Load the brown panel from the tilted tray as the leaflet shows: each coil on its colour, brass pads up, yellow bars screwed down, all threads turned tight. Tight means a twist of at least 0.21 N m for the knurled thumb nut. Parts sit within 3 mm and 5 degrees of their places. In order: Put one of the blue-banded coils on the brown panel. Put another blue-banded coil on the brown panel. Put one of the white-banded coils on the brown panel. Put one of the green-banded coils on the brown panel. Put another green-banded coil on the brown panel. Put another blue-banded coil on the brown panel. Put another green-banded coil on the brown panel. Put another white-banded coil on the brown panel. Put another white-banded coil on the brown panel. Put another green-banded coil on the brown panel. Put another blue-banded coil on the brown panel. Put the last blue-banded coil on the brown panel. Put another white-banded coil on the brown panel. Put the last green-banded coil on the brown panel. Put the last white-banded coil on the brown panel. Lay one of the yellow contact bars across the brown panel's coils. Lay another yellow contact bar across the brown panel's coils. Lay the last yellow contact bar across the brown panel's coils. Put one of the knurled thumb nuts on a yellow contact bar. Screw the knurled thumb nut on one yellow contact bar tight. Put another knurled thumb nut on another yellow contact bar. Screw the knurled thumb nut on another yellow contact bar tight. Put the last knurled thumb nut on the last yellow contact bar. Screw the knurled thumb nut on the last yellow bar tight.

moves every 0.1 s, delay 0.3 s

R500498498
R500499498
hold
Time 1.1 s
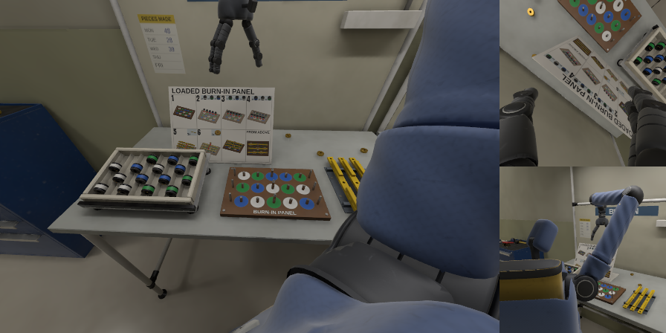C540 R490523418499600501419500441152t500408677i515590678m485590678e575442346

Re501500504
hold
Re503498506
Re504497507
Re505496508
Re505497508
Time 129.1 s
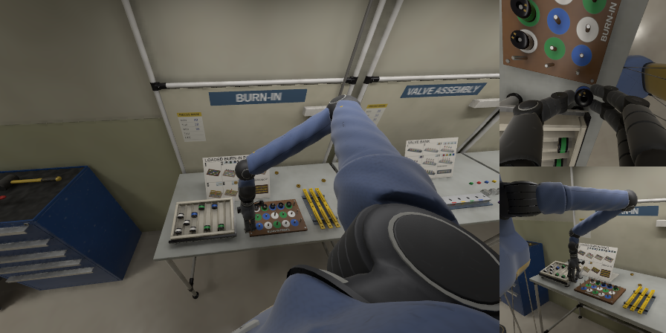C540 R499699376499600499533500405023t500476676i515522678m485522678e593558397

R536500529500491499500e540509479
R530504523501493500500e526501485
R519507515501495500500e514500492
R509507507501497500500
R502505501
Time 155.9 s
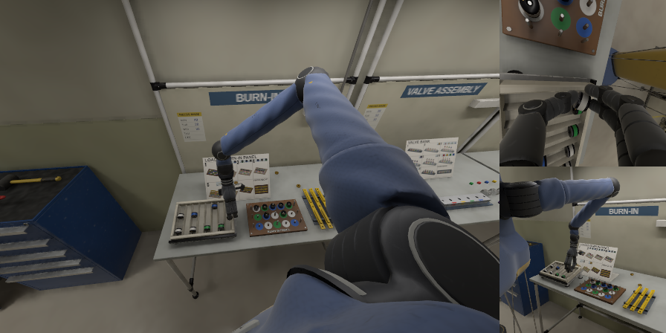C540 R480690380505593462521462410012t500482676i515512676m485520679e565541404

R505525500494503504500e512532498
R500514499497502503500e511526498
R501508498498501502500e509520497
R501503499e505513498
hold
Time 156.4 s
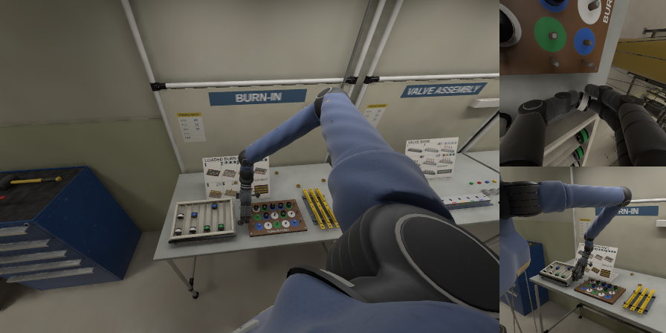C540 R490706381492584447519449416012t500482676i515512676m485520679e576557402

R499499499501501500500
hold
R500499498500500500500
R500503498
R500511498501500500500e501517499
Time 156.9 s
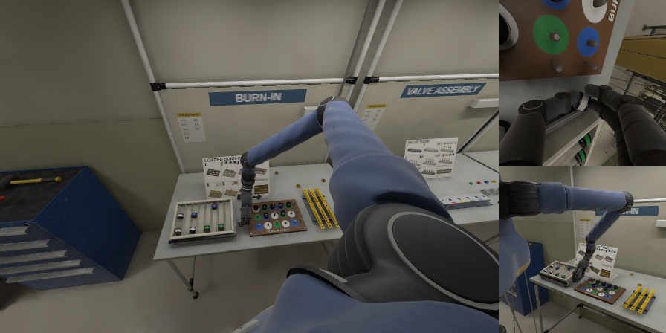C540 R490708381490584446519449416012t500482676i515512676m485520679e578560402

R500515498e504522497
R501512498501500501500e504520498
R499506499t500503499m500494498e501512499
R500502499t500501500m500499500e501507499
Rt500498500i500501500m500501500e499502500
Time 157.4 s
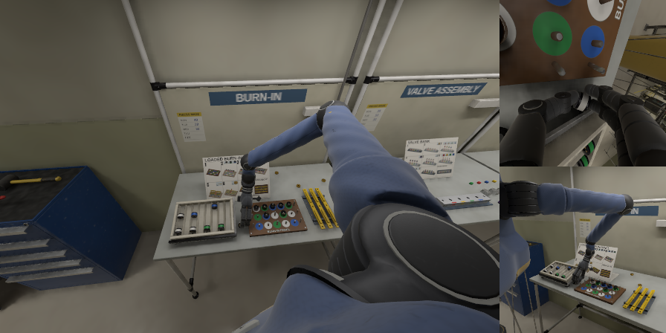C540 R490712381490584447519449416012t500482676i515512676m485520679e579566401

Rt500497500i500503500m500502500
Rt500496500i500504500m500503499
hold
Rt500496501
Rt500496501m500499500
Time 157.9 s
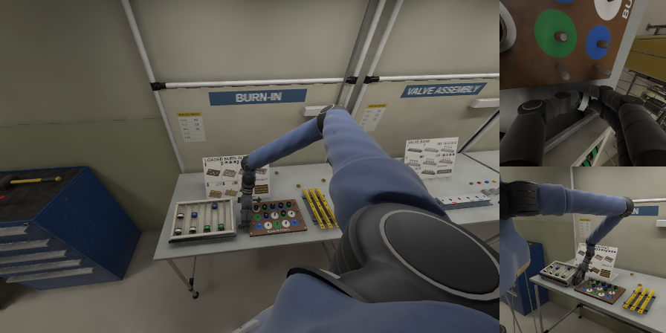C540 R490714381489584447520450416015t500481676i515514676m485523679e579567401

R501498502t500492501i500505501m500501500
R503497509t500491502i500506502m500501500
R503495512504500499500t500488502i500509502m500503500
R500494508511500497500t500488501
R497494502516500496500t500487501i500508501m500504500
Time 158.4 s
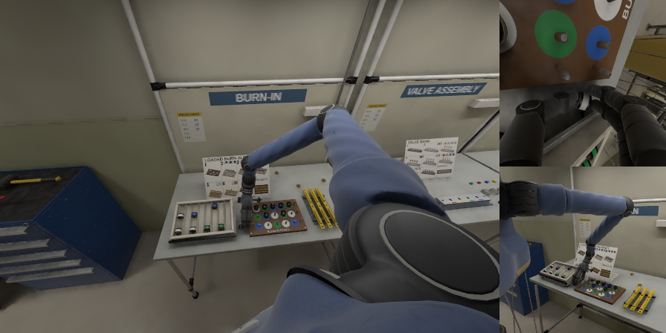C540 R490714382489584447520450416021t500478676i515518676m485525679e579567401

R495496496519500496500t500490500
R495498493519500496500t500497500i500507500m500505500
R494500492519500496500t500502500e495504501
R494502493519500496500i500503500e493511501
R495505494519500495500t500503500e486511503
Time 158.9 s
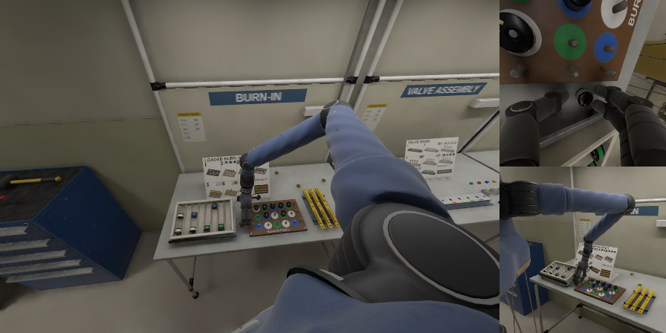C540 R490712385494595469518470406044t500462677i515529678m485529679e581563401

R495504495516500496500
hold
hold
hold
R500501497
